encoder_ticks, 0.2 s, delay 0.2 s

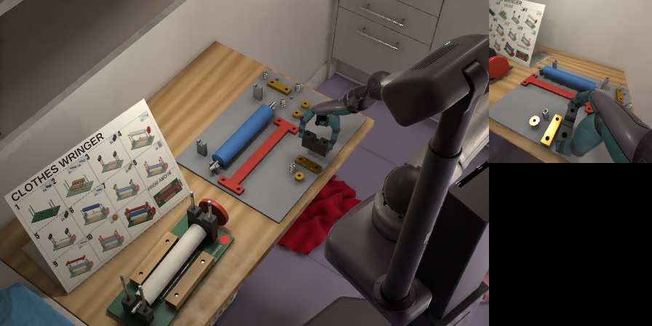R joints 88 71 66 114 -36 28 -23, 436 -94 89, -14 42 -90, 95 31 0, 70, tips 15 4 125, 24 89 125, 6 89 125, -10 40 59, -21 40 54. Torso joints 710. Base. Camera -411 837 1534, 49 -39 -78, -62 -78 0
3050,2859,2800,3347,1635,2369,1781,70,15,4,125,24,89,125,6,89,125,-10,40,59,-21,40,54,710,0,0,2048

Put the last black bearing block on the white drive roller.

3013,2695,2841,3527,1678,2225,1918,55,17,28,123,23,77,125,6,78,124,-10,41,56,-21,41,52,710,0,0,2048
